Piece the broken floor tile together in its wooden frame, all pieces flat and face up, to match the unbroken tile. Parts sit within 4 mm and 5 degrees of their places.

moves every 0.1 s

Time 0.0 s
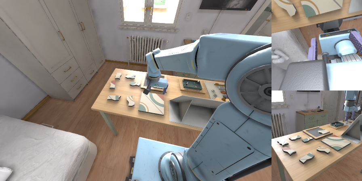C549 R519605336500600500598500479072e545520267

hold
B500505506
B500517521
B501531538
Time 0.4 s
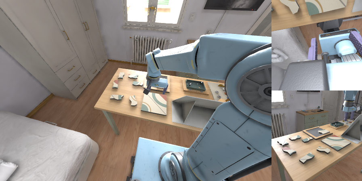C549 R519605336500600500598500479072e544520267

B502542551
B503545555
B504540551
B503519538
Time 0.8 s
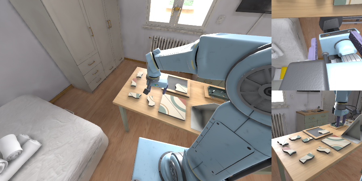C549 R520605336501600499598499479072e548519266

B500502518
hold
hold
hold
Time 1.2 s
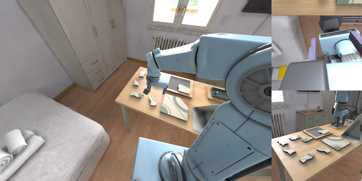C549 R520605336500600500598500479072e545520267

hold
hold
hold
hold
hold
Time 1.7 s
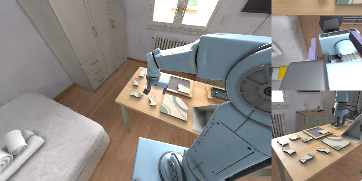C549 R520605336500600500598500479072e545520267

R498501503500497500488
R496502507500492500500
R491504513500485500500
R488506518500478500500
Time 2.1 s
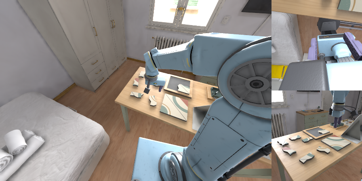C549 R517606340500600500600500496060e544520271

R484511523500472500500
R483516526500470500500
R482521526501469500500
R482527527501467500500
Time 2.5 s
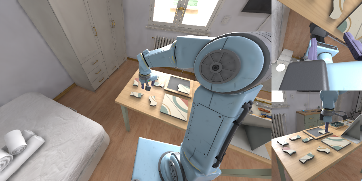C549 R509614352501600500591500541060e543525285

R482532527500468500500
R482536527500469500500
R482541526501468500500
R482546526501468500500
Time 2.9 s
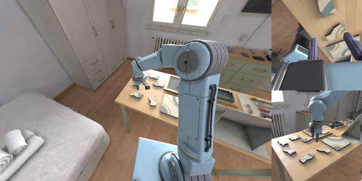C549 R502631363501600500561500579060e540535304

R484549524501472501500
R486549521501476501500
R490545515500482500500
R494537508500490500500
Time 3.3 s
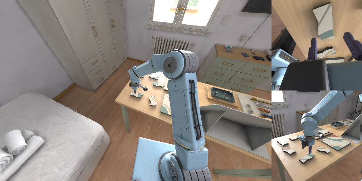C549 R496651371501600499533500595060e537549320

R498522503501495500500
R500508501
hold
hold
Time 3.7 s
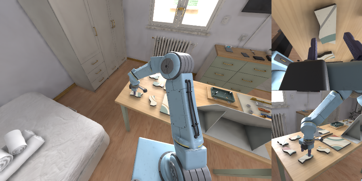C549 R496654372500600500530499595060e536552323

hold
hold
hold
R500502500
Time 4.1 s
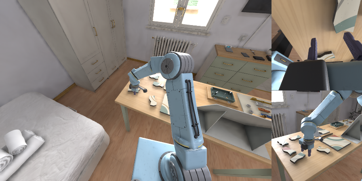C549 R496654372500600501530499595060e536552323

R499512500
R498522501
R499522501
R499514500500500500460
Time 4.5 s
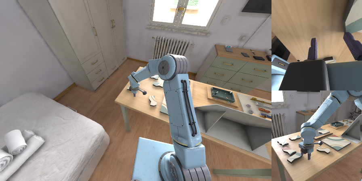C549 R496662372500600500530500595060e535556326

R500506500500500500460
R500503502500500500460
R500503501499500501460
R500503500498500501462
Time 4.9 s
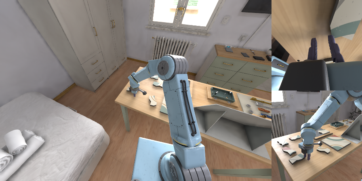C549 R496662373500600501530499595019e534556327

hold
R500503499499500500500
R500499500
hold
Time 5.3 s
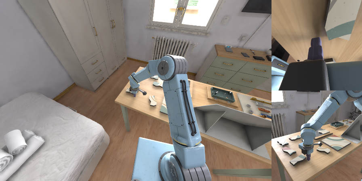C549 R496663373500600500530500595000e535557327

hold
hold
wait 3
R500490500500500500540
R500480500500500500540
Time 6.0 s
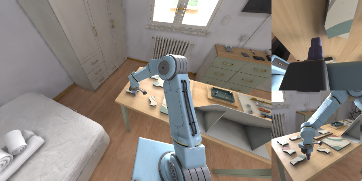C549 R496660373500600500530500595000e535556326

R501474500500500500540
R501475500500500500540
R500484500500500500540
R499495500500500500540
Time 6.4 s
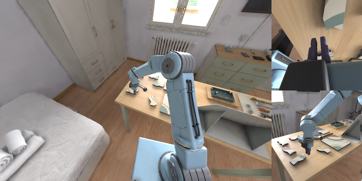C549 R496652373500600500530500595009e536551323

R499500501500500500540
R500500500500500500540
R501500499500500500536
hold
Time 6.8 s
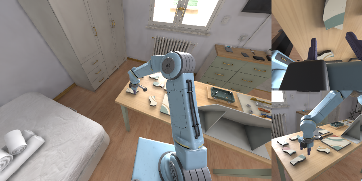C549 R496652372500600500530500595071e536551322

R500500500
hold
hold
R497501503500500500488
R494502506
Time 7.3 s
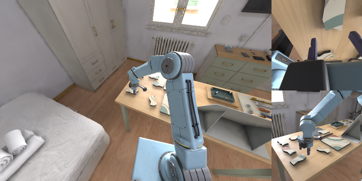C549 R495652373500600500530500595067e536551323

R489503511
R484503515500501500500
R482504517
R483504517
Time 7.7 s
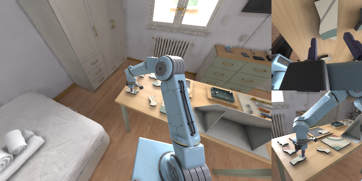C549 R488653380500600500531500595060e532557326

R488503513
R492502508
R496501504
hold
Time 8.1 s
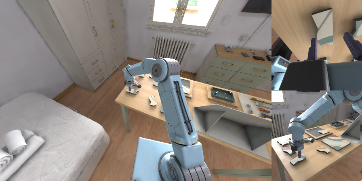C549 R485654383500600500531500595060e529561329

hold
hold
R499512498
R499523497
R499523498
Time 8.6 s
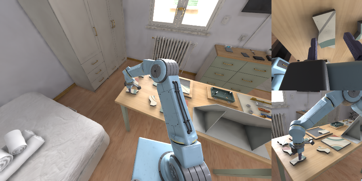C549 R485659382500600500531500595060e528563330

R500514499500500500460
R501506501500500500460
R501502503500500500460
R501500502500500500460
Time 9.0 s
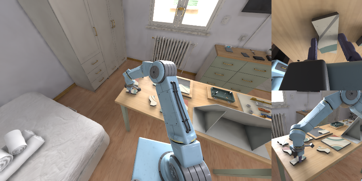C549 R485663383500600500531500595045e528565331

R500500501500500500460
R500500500500500500490
R500500500500500500490
R500500500500500499490
hold
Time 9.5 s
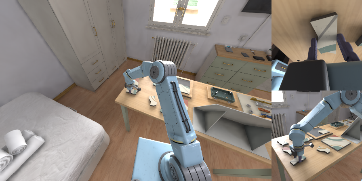C549 R485663383500600500531500595045e527565332

hold
hold
R500492500
R501484500
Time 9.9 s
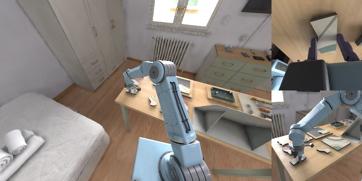C549 R485662383501600500531500595045e527565331

R507477502
R514476506500501500500
R527479511
R539484515501502500500
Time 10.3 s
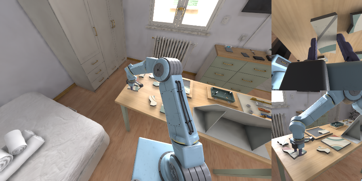C549 R492653385501600500532500595045e532560329

R550489519
R555493521501502500500
R559497522502502499500
R559499522502502499500
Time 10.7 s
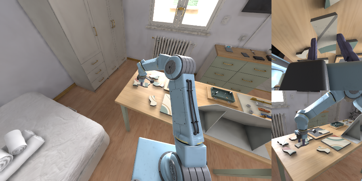C549 R511649393501600501534499594045e545558329

R559499522501502499500
R558500522501503499500e532510506
R557500522e531512506
R559500522502502499500
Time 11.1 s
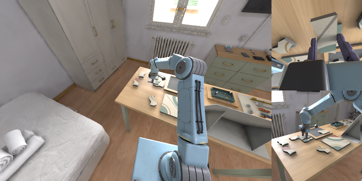C549 R540649404502600503538496593045e559562332

R558499522502502500500
R559499522501503500500
R559500523501503499500
R559500522501502499500
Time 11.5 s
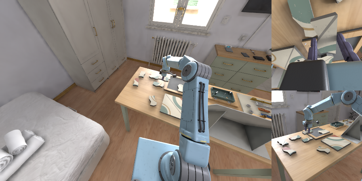C549 R563649412502600505541495591045e570571335

R557501521502502499500
R558504521502502499500
R548506518501502499500
R540506515
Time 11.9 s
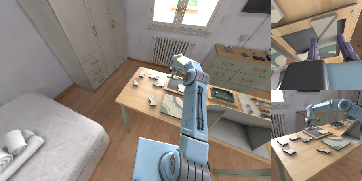C549 R590651422503600506544493590045e577585339

R529505512501501499500
R522506508
R512505505
R505502502
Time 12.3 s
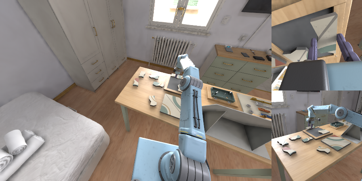C549 R599653426504600507545492589045e579599343

hold
hold
R500503501
R499507502501500500500
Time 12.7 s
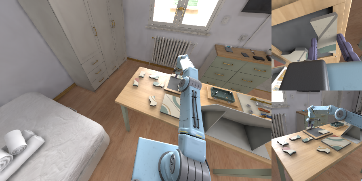C549 R600655426504600507545492589045e579600343

R499508501
R500505500
R501503499
R501503499
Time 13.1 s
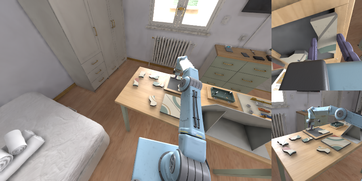C549 R600657426504600508545491589045e579600343

R500502499
R500503500
R500504501
R500504501
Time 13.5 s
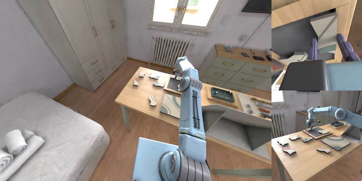C549 R600659426504600508545491589045e580600343

R499503501
hold
hold
hold
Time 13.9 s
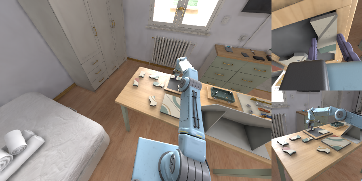C549 R600659426504600508545491589045e580601343

R500500501500500500510
R500500501500500500509
R500501500
hold
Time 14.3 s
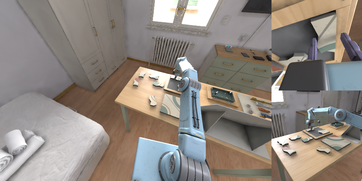C549 R600659427504600508545491589054e579602344

R500499500
R499494499
R498488499500500500514
R494481501500500501500
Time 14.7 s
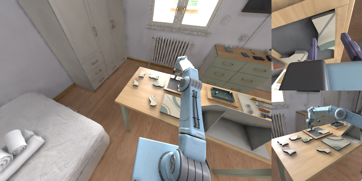C549 R599656426504600508545491589057e579600343

R486480503500499503500
R471484505501497505500
R458490507501495507500
R446495508501494508500
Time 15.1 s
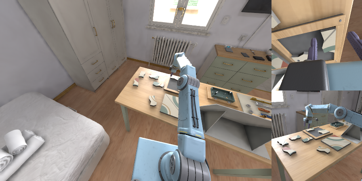C549 R588650429497600509541493591068e575597344

R439499509502493509500
R437502510502493510500
R439507510502494510500
R443511509502494509500
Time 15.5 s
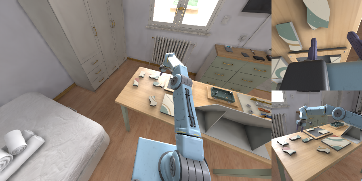C549 R558652433480597511532496595068e566598346

R451510507503495508500
R467510505502497505500
R480508503501498503500
R491504502501499502500
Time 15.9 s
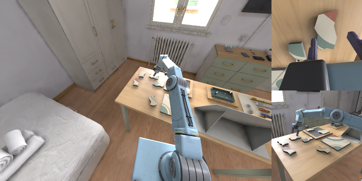C549 R545655435473596512527496596068e560601348

hold
R500500500
hold
R500502500
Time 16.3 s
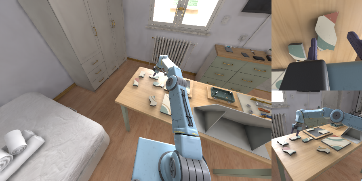C549 R544655435473595512527496596068e560601348

R500510499500503500500
R499519497499505500500
R499518498
R500513500500501500460
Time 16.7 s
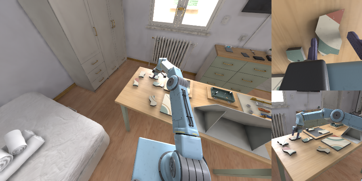C549 R544662434473596512532496595068e561601347

R501507501501501500460
R501502502500500500460
R501500502500500500460
R500500501500500500490
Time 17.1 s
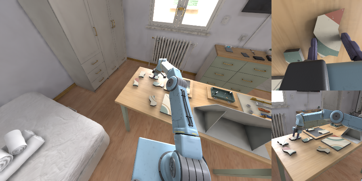C549 R544663435473595513532496595054e561603348

R500500500500500500490
R500500500500500500490
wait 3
R500492500
R501484500500501500500
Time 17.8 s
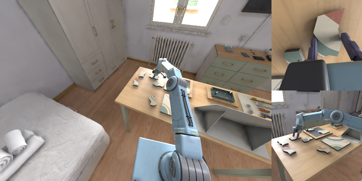C549 R544662435473595513532496595054e561602347

R506477499500504500500
R512475498500509500500
R524479496499517501500e520473490
R535483493499525501500e527469487
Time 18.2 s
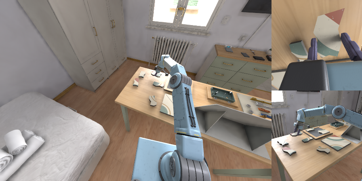C549 R548654434474595515541497591054e565593345

R546488491498532501500
R550490490498536501500
R551494490499537502500
R553497489499538502500
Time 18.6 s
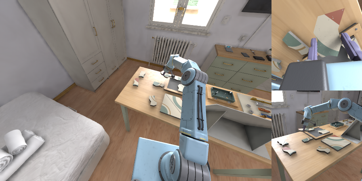C549 R568649430482596524580500560054e576581338

R552498489499537502500
R553499489499538502500
R553500489500538502500
R552502489500538502500
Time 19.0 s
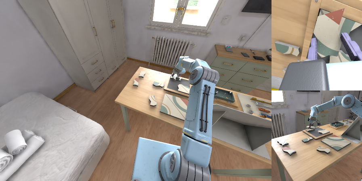C549 R591649426494595529600504508054e581575334

R548504489500535502500
R541506491500529502500
R527506494500520501500
R517504496500512500500
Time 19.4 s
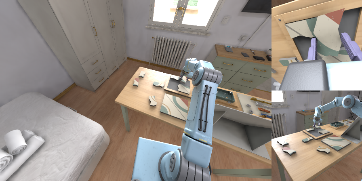C549 R611651421506595529590507458054e584576333

R508502498500506500500
hold
hold
hold
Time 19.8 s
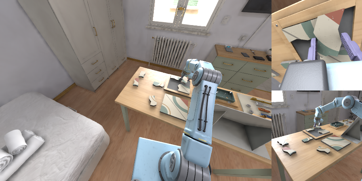C549 R613652421508595529588507453054e584577333

R499505500500499499500
R499510499
R499511499500500499500
R500507499
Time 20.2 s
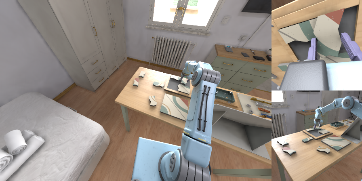C549 R613656420509595529588506453054e584578334

R498504499
R498502499
R498502500
R499503500
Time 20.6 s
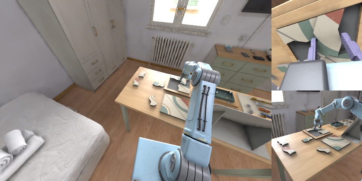C549 R612657420509595529588506453054e584578334

R500504500
R500504500
R500503501
R499501501
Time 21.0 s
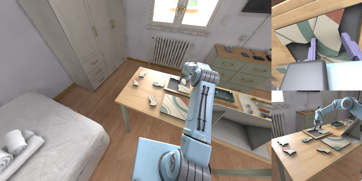C549 R612659420509595529588506453054e584579334

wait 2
R500500500
hold
R500501500500500500510
R500501500500500500508
